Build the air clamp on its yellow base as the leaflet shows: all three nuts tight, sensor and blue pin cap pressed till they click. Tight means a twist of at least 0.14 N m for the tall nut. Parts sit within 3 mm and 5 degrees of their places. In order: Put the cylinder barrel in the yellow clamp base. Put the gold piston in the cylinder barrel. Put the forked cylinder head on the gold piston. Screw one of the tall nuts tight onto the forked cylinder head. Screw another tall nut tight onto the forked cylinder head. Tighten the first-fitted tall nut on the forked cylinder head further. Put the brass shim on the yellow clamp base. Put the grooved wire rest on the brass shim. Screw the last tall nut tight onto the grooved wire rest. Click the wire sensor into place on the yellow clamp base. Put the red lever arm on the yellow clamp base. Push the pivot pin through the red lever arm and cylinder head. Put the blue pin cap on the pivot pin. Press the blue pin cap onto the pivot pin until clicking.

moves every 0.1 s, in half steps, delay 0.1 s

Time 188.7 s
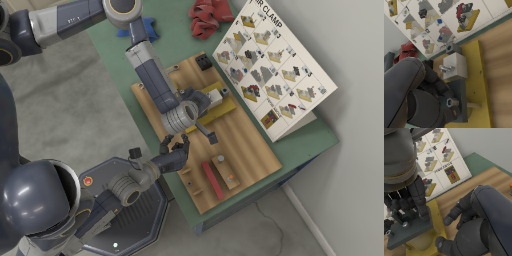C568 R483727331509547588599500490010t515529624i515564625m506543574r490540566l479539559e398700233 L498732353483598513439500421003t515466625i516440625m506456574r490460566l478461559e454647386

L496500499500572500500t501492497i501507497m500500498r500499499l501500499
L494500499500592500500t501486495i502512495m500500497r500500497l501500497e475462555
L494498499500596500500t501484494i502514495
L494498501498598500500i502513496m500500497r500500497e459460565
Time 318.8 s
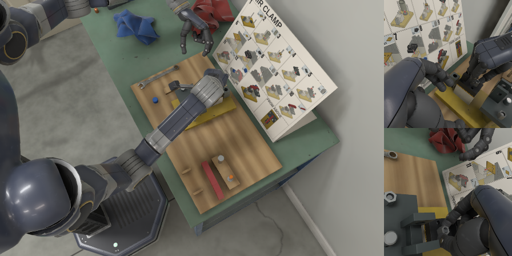C568 R510736376507600499518499598001t515535624i516558626m507544567r491540559l479540553e452711301 L497722407489564424401500514053t515487625i524419626m507419626r490460566l479461559e405681424

R499498496500496500500t500501500i500498500m500500501r500500501l500500501
R499498496500478500500t500499500i500501500
R499500496498440500500t500497500i500502500e535478523
R501500496498408500500t500496499i500503499
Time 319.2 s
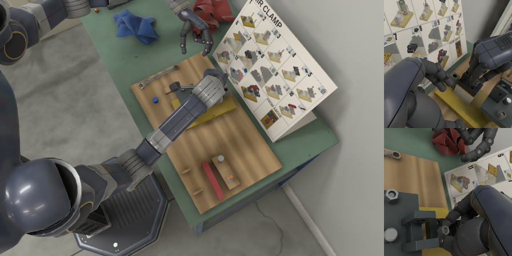C568 R510736375507600500511499599003t515534624i516559627m507543567r491540559l479540553e453711301 L497722407490564424401500514053t515487625i524419626m507419626r490460566l479461559e405681424

R500498498500396500500t500496500
R501498496502398500500t499499500i499502499
R501496496502404502500t500501500i499503500m500500501r500500501l500500501
R501496496500414502500t500501500m500499503r500500502l500500502
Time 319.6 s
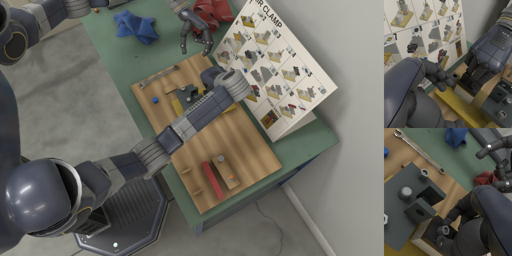C568 R510736376506600504441500581008t515530624i516562625m507544567r491540559l479540554e468700308 L497722407490564424401500514053t515487625i524419626m507419626r490460566l479461559e405681424

R501496494500448500500t501499500i500501500m500499504
Rr500500502l500500502
Rm500500502r499500502
Rm500500502l500500502
